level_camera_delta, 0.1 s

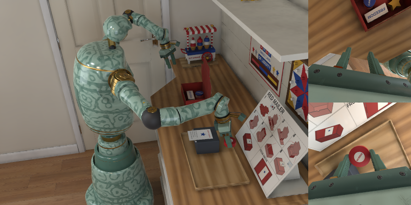R 270 943 1140, 26 97 -3, -21 2 -98, 52. L 44 891 1867, 23 97 -7, -61 9 -79, 45. Base. Camera 1072, -4 53 85, 100 8 0

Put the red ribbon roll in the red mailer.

R499496500500500500490 L500500500 B500500500
